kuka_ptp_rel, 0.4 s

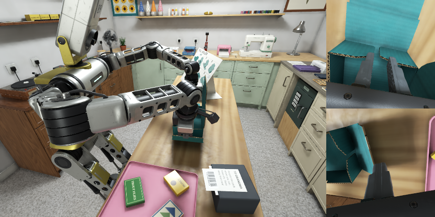R joints 110 44 -110 88 -64 72 -136, 500 -183 119, 4 29 -96, -9 -95 -30, 0. L joints 103 25 -111 74 -75 77 -50, 541 141 69, 4 0 -100, 99 -10 4, 23. Torso joints 376. Base. Camera 465 -660 514, -9 86 -51, 100 9 -2

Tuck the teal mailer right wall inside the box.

R: PTP_REL {A1 -0.68, A2 0.22, A3 0.21, A4 -0.23, A5 0.42, A6 -0.35, A7 -0.74}
R: GRIP(0.1)
L: GRIP(25.9)
